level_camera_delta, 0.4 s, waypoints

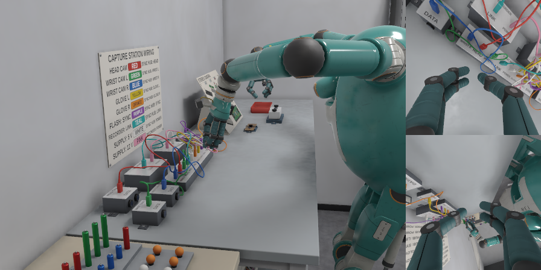R 236 271 1808, -5 67 -74, 93 -25 -29, 23, tips 0 -21 145, 12 19 147, -12 19 147. L 4 334 1276, -35 93 13, -29 -23 93, 15, tips 0 17 145, 12 -15 146, -12 -15 146. Base. Camera 1275, -1 24 97, 100 3 0

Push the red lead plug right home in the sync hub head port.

R500500500500500500499t500501499i500500500m500500500 L461533515494510512501t500501500i500500500m500500500
